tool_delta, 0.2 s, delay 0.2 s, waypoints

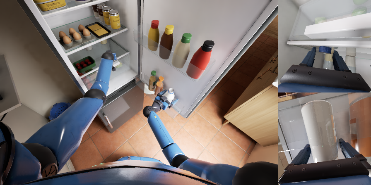R 224 701 457, 73 21 65, -66 0 75, 94. L -229 617 788, -13 57 81, -99 0 -16, 56. Camera 801, 0 82 57, 100 0 0

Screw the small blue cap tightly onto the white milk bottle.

R500500499499501500460 L500501499501501500444
